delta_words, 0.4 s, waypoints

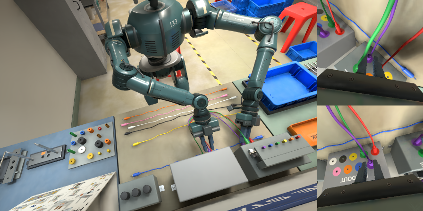R 126 634 191, 17 73 -67, 97 0 24, 19. L 299 683 233, -20 61 -77, 81 55 22, 17. Base. Camera 1538, -12 82 55, 99 14 0

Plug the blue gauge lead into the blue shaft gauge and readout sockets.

R left 64 up 36 away 43 cw 11 L right 12 up 49 away 60 tipaway 4 ccw 11 tipright 12 B500500500
